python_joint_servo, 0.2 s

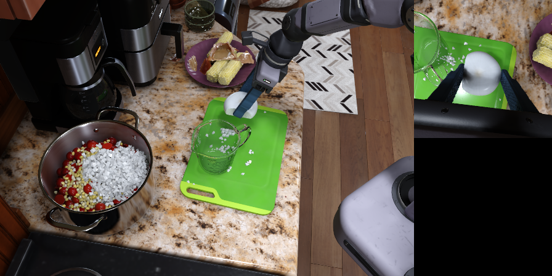R joints -2 26 108 30 35 117, 529 96 100, 24 30 -92, 68 -73 -6, 73. Torso joints 879. Camera -17 589 910, 49 -35 -80, -57 -82 0
arm.servo_j([-0.037, 0.450, 1.880, 0.524, 0.615, 2.039])
arm.gripper.move(0.073)
torso.move(0.879)

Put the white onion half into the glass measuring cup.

arm.servo_j([-0.105, 0.342, 1.887, 0.425, 0.673, 2.204])
arm.gripper.move(0.063)
